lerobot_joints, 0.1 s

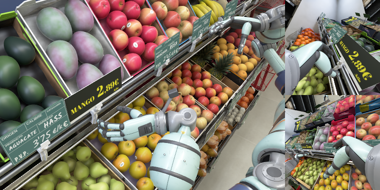R joints 101 43 -33 127 -95 81 -86, 370 -57 1504, 13 80 -59, 94 10 33, 96, tips 15 -12 123, 21 106 124, 4 106 125, -13 107 122. L joints 76 69 -43 138 23 -112 149, 506 389 1392, 98 0 -20, 0 -100 0, 63, tips 15 -8 125, 21 -86 126, 4 -86 125, -12 -87 122. Torso joints 492. Camera 115 735 1883, 48 -61 -62, -78 -63 1
{"right_j1.pos": 100.6, "right_j2.pos": 42.7, "right_j3.pos": -32.6, "right_j4.pos": 126.8, "right_j5.pos": -95.1, "right_j6.pos": 80.9, "right_j7.pos": -85.7, "right_grip.pos": 100, "right_thumb_x.pos": 14.9, "right_thumb_y.pos": -12.0, "right_thumb_z.pos": 123.1, "right_index_x.pos": 21.1, "right_index_y.pos": 105.6, "right_index_z.pos": 124.2, "right_middle_x.pos": 3.9, "right_middle_y.pos": 106.3, "right_middle_z.pos": 125.3, "right_ring_x.pos": -12.6, "right_ring_y.pos": 106.7, "right_ring_z.pos": 121.6, "left_j1.pos": 76.3, "left_j2.pos": 68.9, "left_j3.pos": -42.7, "left_j4.pos": 138.2, "left_j5.pos": 22.6, "left_j6.pos": -111.7, "left_j7.pos": 148.6, "left_grip.pos": 66, "left_thumb_x.pos": 15.2, "left_thumb_y.pos": -7.7, "left_thumb_z.pos": 124.5, "left_index_x.pos": 21.0, "left_index_y.pos": -86.2, "left_index_z.pos": 125.5, "left_middle_x.pos": 4.1, "left_middle_y.pos": -86.0, "left_middle_z.pos": 125.1, "left_ring_x.pos": -12.4, "left_ring_y.pos": -86.8, "left_ring_z.pos": 121.6, "t1.pos": 491.5}

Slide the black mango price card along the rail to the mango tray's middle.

{"right_j1.pos": 100.6, "right_j2.pos": 42.6, "right_j3.pos": -32.6, "right_j4.pos": 126.8, "right_j5.pos": -95.2, "right_j6.pos": 80.9, "right_j7.pos": -85.7, "right_grip.pos": 100, "right_thumb_x.pos": 14.9, "right_thumb_y.pos": -12.0, "right_thumb_z.pos": 123.1, "right_index_x.pos": 21.1, "right_index_y.pos": 105.6, "right_index_z.pos": 124.2, "right_middle_x.pos": 3.9, "right_middle_y.pos": 106.3, "right_middle_z.pos": 125.3, "right_ring_x.pos": -12.6, "right_ring_y.pos": 106.7, "right_ring_z.pos": 121.6, "left_j1.pos": 75.6, "left_j2.pos": 68.8, "left_j3.pos": -43.0, "left_j4.pos": 137.0, "left_j5.pos": 21.7, "left_j6.pos": -110.3, "left_j7.pos": 148.5, "left_grip.pos": 65, "left_thumb_x.pos": 15.2, "left_thumb_y.pos": -8.8, "left_thumb_z.pos": 124.5, "left_index_x.pos": 21.0, "left_index_y.pos": -85.2, "left_index_z.pos": 125.5, "left_middle_x.pos": 4.1, "left_middle_y.pos": -85.6, "left_middle_z.pos": 125.3, "left_ring_x.pos": -12.4, "left_ring_y.pos": -86.7, "left_ring_z.pos": 121.6, "t1.pos": 491.5}
